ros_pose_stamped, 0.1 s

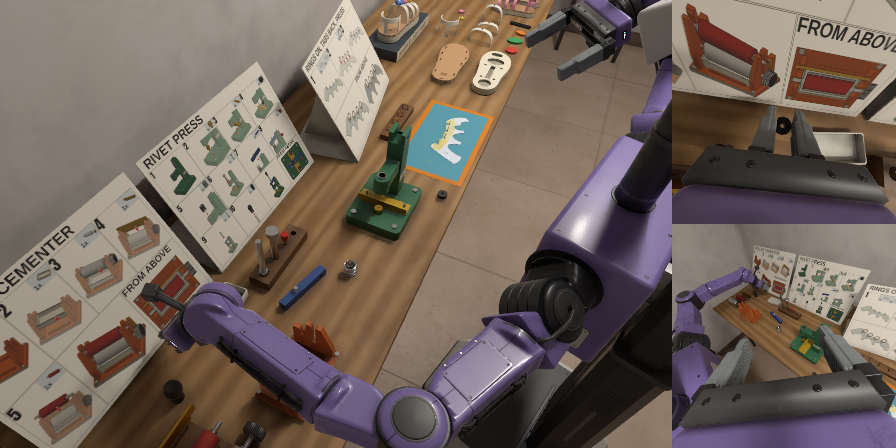R 290 -88 1206, 48 74 -46, 86 -51 6, 94. L 577 614 835, 62 14 -77, 23 -97 0, 24. Base. Camera 51 756 1649, 43 -50 -75, -75 -66 0
right_pose: {position: {x: 0.2904, y: -0.0881, z: 1.2057}, orientation: {x: -0.736, y: -0.436, z: -0.464, w: 0.232}}
right_gripper: {position: 0.0940}
left_pose: {position: {x: 0.5769, y: 0.6144, z: 0.8353}, orientation: {x: -0.935, y: -0.107, z: -0.336, w: 0.037}}
left_gripper: {position: 0.0238}
base: {forward: 0.0000, left: 0.0000, turn_left: 0.000}

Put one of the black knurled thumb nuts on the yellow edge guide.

right_pose: {position: {x: 0.2902, y: -0.0881, z: 1.2057}, orientation: {x: -0.736, y: -0.435, z: -0.464, w: 0.231}}
left_pose: {position: {x: 0.5568, y: 0.6001, z: 0.8952}, orientation: {x: -0.939, y: -0.076, z: -0.334, w: 0.023}}
left_gripper: {position: 0.0131}
